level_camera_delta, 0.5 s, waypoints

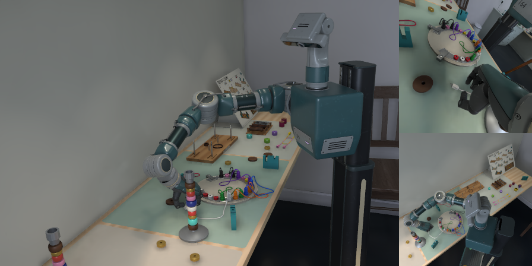R -81 676 1231, -6 99 13, 93 1 38, 10, tips 18 29 107, 18 65 108, 7 44 74, -10 40 66, -22 40 59. Base. Camera 699, -2 32 95, 100 6 0

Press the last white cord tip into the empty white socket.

R501527503500500500500t500500500i500500500m500500500r500500500l500500500 B500500500
